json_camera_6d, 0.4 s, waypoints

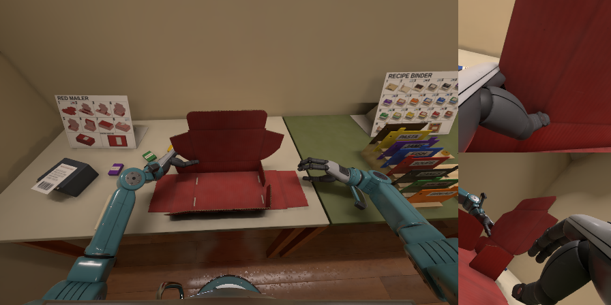R 278 77 595, -80 17 58, -52 -69 -51, 45, tips 15 17 125, 21 76 126, 4 77 125. L -127 32 617, 88 19 43, 14 77 -62, 0, tips 18 -41 123, 21 -52 126, 4 -53 125. Base. Head 0 48. Camera 565, 0 -67 -74
{"right": {"position": [0.278, 0.077, 0.595], "rotation": [-0.309, 0.706, -0.637, -0.515, -0.687, -0.512], "gripper": 0.045, "thumb": [0.015, 0.017, 0.125], "index": [0.021, 0.076, 0.126], "middle": [0.004, 0.077, 0.125]}, "left": {"position": [-0.127, 0.032, 0.617], "rotation": [0.454, -0.608, -0.652, 0.137, 0.770, -0.622], "gripper": 0.000, "thumb": [0.018, -0.041, 0.123], "index": [0.021, -0.052, 0.126], "middle": [0.004, -0.053, 0.125]}, "base": [0.000, 0.000, 0.000], "head": [-0.001, 0.837]}

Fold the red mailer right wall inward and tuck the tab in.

{"right": {"position": [0.269, 0.088, 0.609], "rotation": [-0.302, 0.709, -0.638, -0.520, -0.683, -0.513], "gripper": 0.044, "thumb": [0.016, 0.017, 0.124], "index": [0.021, 0.077, 0.126], "middle": [0.004, 0.077, 0.125]}, "left": {"position": [-0.126, 0.046, 0.626], "rotation": [0.467, -0.617, -0.633, 0.129, 0.756, -0.641], "gripper": 0.000, "thumb": [0.020, -0.073, 0.105], "index": [0.018, -0.024, 0.111], "middle": [0.005, -0.041, 0.118]}, "base": [0.000, 0.000, 0.000], "head": [-0.003, 0.839]}
